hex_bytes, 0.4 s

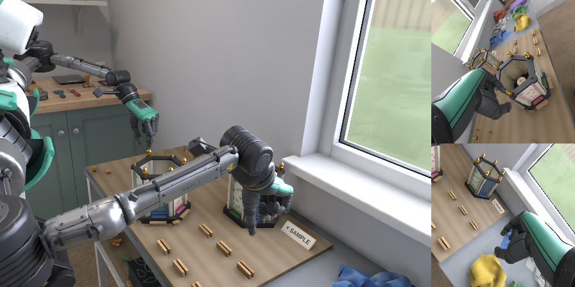R 99 392 554, 1 100 -1, 54 0 84, 16, tips 15 25 124, 15 69 125, 7 43 74, -10 40 66, -21 39 60. L -212 422 1015, 6 100 -2, -84 6 54, 13, tips 14 -27 124, 15 -67 125, 7 -44 66, -10 -42 59, -21 -40 54. Base. Camera 637, 2 38 92, 100 -4 0

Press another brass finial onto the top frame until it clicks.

800800800800800800D5E8008008008008008008008008008008008008008008007E3BE38DF7B5833B28D658008008007F48187F88017FF80480181F83380C80080D800800800
